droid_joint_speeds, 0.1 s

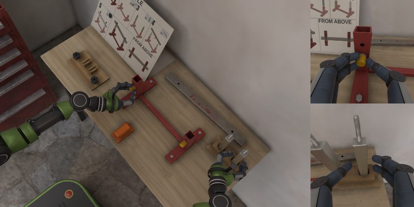R joints 21 22 66 68 -66 26, 756 -336 119, 88 1 -47, 1 -100 0, 42, tips 0 -30 146, 12 29 147, -12 29 147. L joints -1 -4 89 67 -39 26, 643 164 86, 94 8 -34, 6 -100 -7, 9, tips 0 14 144, 12 -13 145, -12 -12 146. Torso joints 667. Base. Camera 297 -332 1270, 30 29 -91, 76 -64 4

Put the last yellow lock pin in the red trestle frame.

[-0.02, 0.17, -0.36, 0.08, 0.08, -0.18, 0.66, 0.000, 0.000, 0.000, 0.000, 0.000, 0.000, 0.000, 0.000, 0.000, 0.00, 0.00, 0.00, 0.00, 0.00, 0.00, 1.00, 0.000, 0.000, 0.000, 0.000, 0.000, 0.000, 0.000, 0.000, 0.000, 0.000, 0.000, 0.000, 0.00]
